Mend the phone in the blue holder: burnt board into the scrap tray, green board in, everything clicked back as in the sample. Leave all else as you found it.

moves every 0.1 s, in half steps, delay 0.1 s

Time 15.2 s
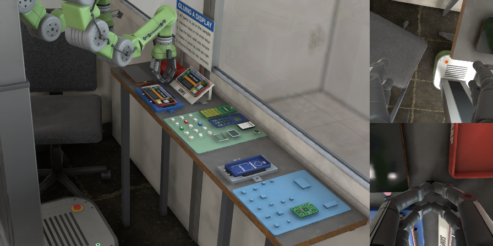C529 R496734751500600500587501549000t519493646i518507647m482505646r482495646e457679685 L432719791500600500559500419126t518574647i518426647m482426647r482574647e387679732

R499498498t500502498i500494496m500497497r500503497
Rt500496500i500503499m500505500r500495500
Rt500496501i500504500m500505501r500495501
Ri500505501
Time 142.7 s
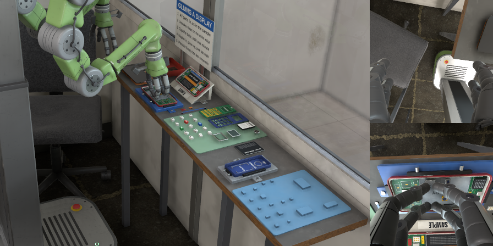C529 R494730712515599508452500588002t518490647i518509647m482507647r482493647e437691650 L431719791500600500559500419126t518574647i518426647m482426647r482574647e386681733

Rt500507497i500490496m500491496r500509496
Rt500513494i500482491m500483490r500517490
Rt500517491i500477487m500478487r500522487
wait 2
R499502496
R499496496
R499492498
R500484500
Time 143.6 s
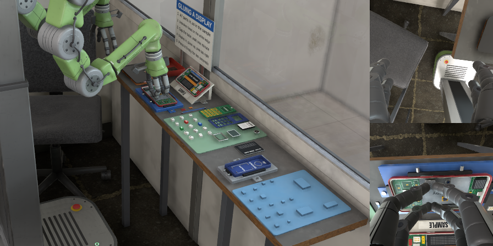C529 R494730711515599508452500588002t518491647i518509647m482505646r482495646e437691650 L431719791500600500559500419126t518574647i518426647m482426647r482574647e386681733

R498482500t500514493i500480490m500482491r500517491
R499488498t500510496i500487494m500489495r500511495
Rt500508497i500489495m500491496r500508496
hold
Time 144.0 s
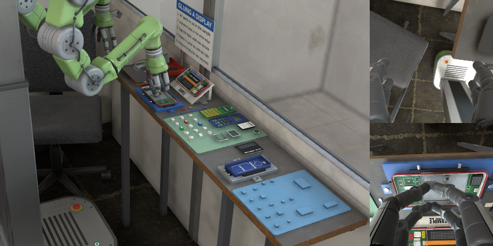C529 R495728711515599508452500588002t518491647i518509647m482505646r482494646e437690651 L431719791500600500559500419126t518574647i518426647m482426647r482574647e386681733

Rr500509496
R500498498
R510496492
R522494485
R535496478
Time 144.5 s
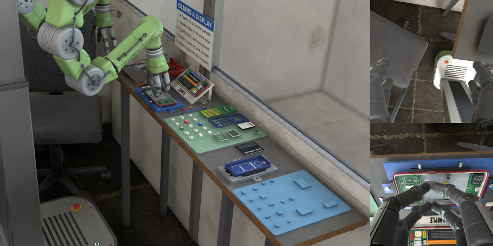C529 R496727710515599508452500588002t518491647i518509647m482505646r482494646e438690651 L431719791500600500559500419126t518574647i518426647m482426647r482574647e386681733

R539498475
R532506479
R520512487
R510512492499498498500
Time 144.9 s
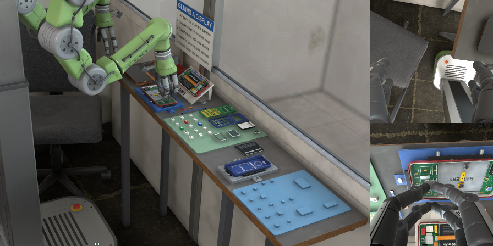C529 R504728706514599509452499588002t518491647i518509647m482505646r482494646e440690652 L431719791500600500559500419126t518574647i518426647m482426647r482574647e386681733

R501508496
R498506500500500500500
R498506500t500509496i500488494m500490495r500511495
R499508498
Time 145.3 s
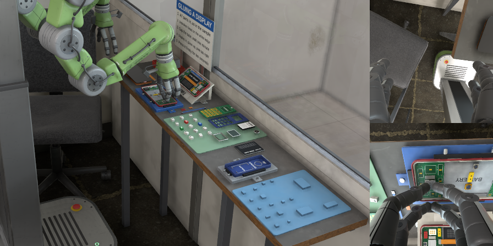C529 R505730706515599508451500587002t518491647i518509647m482505646r482494646e440690652 L431719791500600500559500419126t518574647i518426647m482426647r482574647e386681733

R497510497i500487494m500489495r500512495
R497514497t500511494i500484492m500487493r500514493
R497516497t500513494i500482491m500484492r500516492
Rt500514493i500480490m500482490r500518490
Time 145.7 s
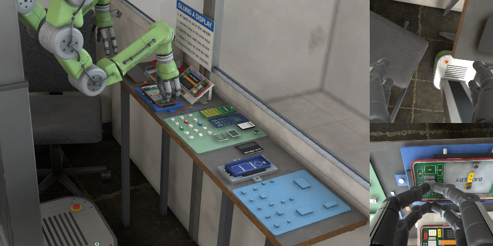C529 R505730706515598508451500587002t518491647i518509646m482505646r482494646e440690652 L430719791500600500559500419126t518574647i518426647m482426647r482574647e386681733

R497514497t500516493i500478489m500480489r500520489
Rt501517492i500477488m500479488r500521488
hold
R497512497
R499506498
R499500498m500480489r500520489
R498498500t500512495i500483492m500486493r500514493
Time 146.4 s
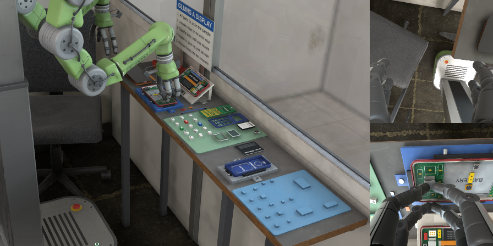C529 R505730706515599508451500587002t518491646i518509646m482505646r482494646e440690652 L431719791500600500559500419126t518574647i518426647m482426647r482574647e386681733

R498496500t500503498i500495497m500499498r500502498
R498486500t500496500i500504500m500508501r500493501
R498474500t500495500i500505500m500508501r500493501
R494472507
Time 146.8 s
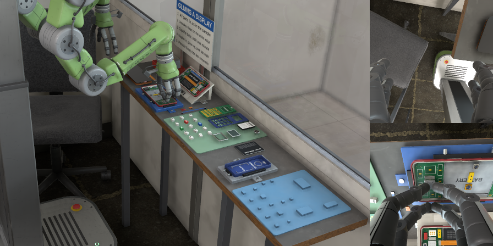C529 R505729706515599508451500587002t518491646i518508646m482507646r482493645e440690652 L431719791500600500559500419126t518574647i518426647m482426647r482574647e386681733

R492478515t500498500
R491484520
R491488520
R493494513
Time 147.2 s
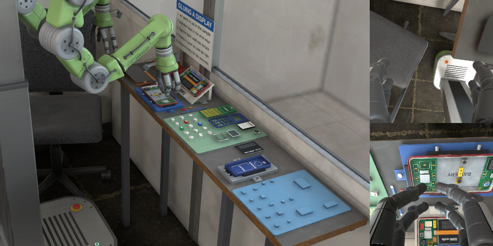C529 R503724709515599508451500587012t518486646i518514647m482513647r482487647e441689654 L431719791500600500559500419126t518574647i518426647m482426647r482574647e386681733

hold
hold
hold
Rt500497501i500503501m500503501r500496501
Rt500483505i500517505m500518505r500482505
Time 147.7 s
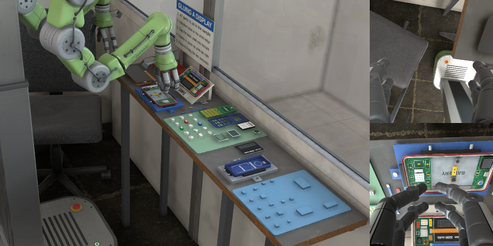C529 R503724710515599508451500587012t518486646i518514647m482513647r482487647e442689654 L431719791500600500559500419126t518574647i518426647m482426647r482574647e386681733

Rt500462505i500539505m500539505r500461505
Rt500452501i500551500m500551500r500449500
Rt500459495i500543495m500543495r500457495
Rt500476494m500526494
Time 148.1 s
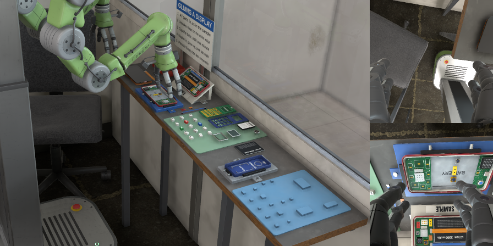C529 R503724710515599508451500587099t518442651i518557652m482556652r482443652e442689655 L431719791500600500559500419126t518574647i518426647m482426647r482574647e386681733

hold
hold
hold
hold
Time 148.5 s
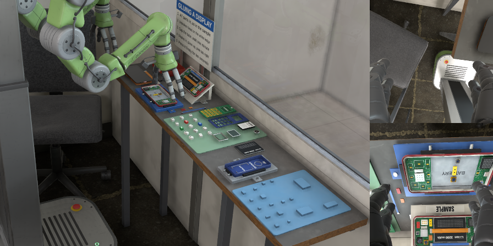C529 R503724710515599508451500587126t518426646i518573647m482574647r482427647e442689654 L431719791500600500559500419126t518574647i518426647m482426647r482574647e386681733

hold
R493498513t500509501i500495500m500495500r500505500
R487496528500498500500t500513501i500489500m500489500r500511500
R484500539500496500500t500512500i500489500m500489500r500511500
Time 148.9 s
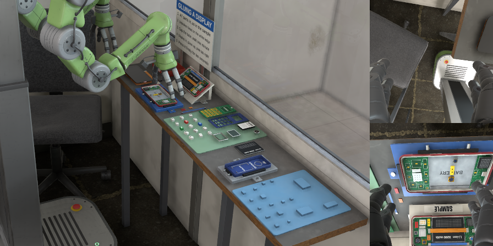C529 R501724713515599508451500587118t518434647i518568647m482568647r482432647e443688656 L431719791500600500559500419126t518574647i518426647m482426647r482574647e386681733

R481506543t500508499i500490499m500490499r500511499
R485516533500498500500t500505499i500489499m500490499r500511499
R491520520t500504500i500489500m500489500r500511500
R494514509502498500500t500505500i500488500m500488500r500512500
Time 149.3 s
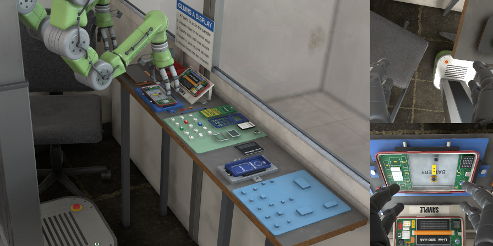C529 R499726720515599508450501586097t518443646i518555646m482556646r482445646e444689659 L431719791500600500559500419126t518574647i518426647m482426647r482574647e386681733

Rt500506500i500487496m500488497r500513495
Rt500508500i500488492m500488493r500512492
Rt500509500i500487486m500487487r500512486
Rt500509497i500488488m500488487r500512488
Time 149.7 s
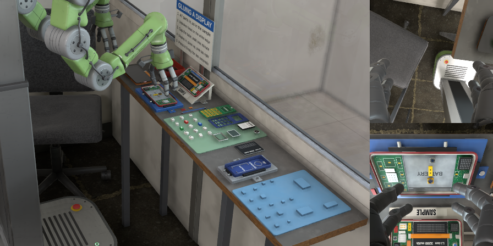C529 R498727721514599509449500586069t518452647i518537638m482538639r482463638e443689659 L431719791500600500559500419126t518574647i518426647m482426647r482574647e386681733

Rt500509493i500489492m500489491r500511492
Rt500509490i500490497m500490496r500510497
Rt500512487i500490499m500490499r500511499
Rt500511491i500488500m500488500r500512500
